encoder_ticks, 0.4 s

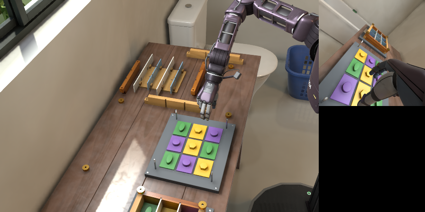R joints 104 45 -125 116 80 -27 13, 448 -68 127, 0 0 -100, 47 88 0, 58, tips 12 5 107, 20 74 105, 5 76 105, -8 34 55, -18 32 50. Torso joints 690. Base. Camera 516 941 1076, 9 -74 -67, -100 -5 -7
3230,2563,630,3370,2956,1739,2191,58,12,5,107,20,74,105,5,76,105,-8,34,55,-18,32,50,690,0,0,2048

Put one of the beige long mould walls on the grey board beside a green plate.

3095,2617,774,3114,3343,1618,1599,38,13,12,105,20,62,105,5,63,105,-8,34,54,-18,33,50,692,0,0,2048
